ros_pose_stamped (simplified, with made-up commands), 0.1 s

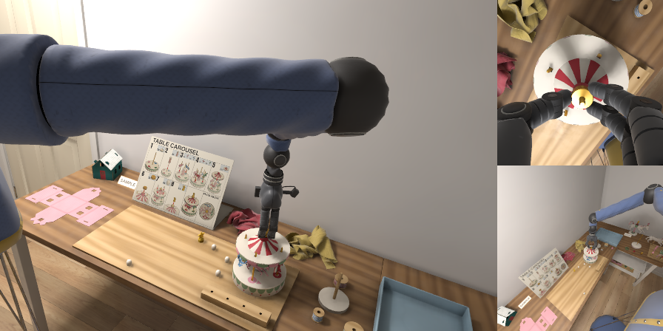R 770 -321 973, -1 -1 -100, -75 -66 1, 19, tips 0 -22 176, 15 20 178, -15 20 178. Base. Camera 16 -803 1645, 71 54 -45, 64 -76 10
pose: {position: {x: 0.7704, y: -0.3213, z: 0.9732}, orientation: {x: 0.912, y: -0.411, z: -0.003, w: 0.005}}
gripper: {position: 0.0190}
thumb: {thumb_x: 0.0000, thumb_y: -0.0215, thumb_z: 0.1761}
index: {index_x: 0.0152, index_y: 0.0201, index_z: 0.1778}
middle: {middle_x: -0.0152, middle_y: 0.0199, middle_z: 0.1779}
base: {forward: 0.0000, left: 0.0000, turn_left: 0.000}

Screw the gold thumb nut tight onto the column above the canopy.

pose: {position: {x: 0.7719, y: -0.3235, z: 0.9736}, orientation: {x: 0.799, y: -0.601, z: -0.001, w: 0.003}}
gripper: {position: 0.0040}
thumb: {thumb_x: 0.0000, thumb_y: -0.0091, thumb_z: 0.1713}
index: {index_x: 0.0152, index_y: 0.0096, index_z: 0.1744}
middle: {middle_x: -0.0152, middle_y: 0.0094, middle_z: 0.1743}
